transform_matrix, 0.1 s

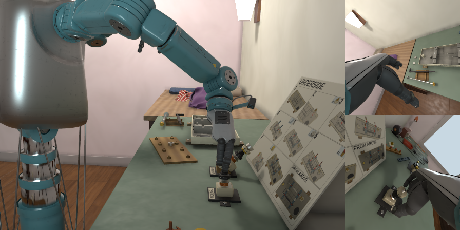R 156 -724 68, 0 0 -100, -78 -63 0, 24, tips 16 20 106, 17 74 108, 6 44 74. L 464 -91 347, 0 0 -100, -100 0 0, 96, tips 15 12 123, 21 -106 124, 4 -106 125. Base. Camera -416 -1132 332, 69 70 -19, 72 -70 2
right matrix: 0.629 -0.778 0.000 0.156 -0.778 -0.629 0.004 -0.724 -0.003 -0.002 -1.000 0.068; gripper: 0.024; thumb: 0.016 0.020 0.106; index: 0.017 0.074 0.108; middle: 0.006 0.044 0.074
left matrix: 0.002 -1.000 -0.001 0.464 -1.000 -0.002 0.000 -0.091 0.000 0.001 -1.000 0.347; gripper: 0.096; thumb: 0.015 0.012 0.123; index: 0.021 -0.106 0.124; middle: 0.004 -0.106 0.125
base: 0.000 0.000 0.000

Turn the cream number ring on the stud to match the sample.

right matrix: 0.771 -0.637 -0.001 0.155 -0.637 -0.771 0.004 -0.725 -0.003 -0.002 -1.000 0.068; thumb: 0.016 0.019 0.107; index: 0.017 0.074 0.107
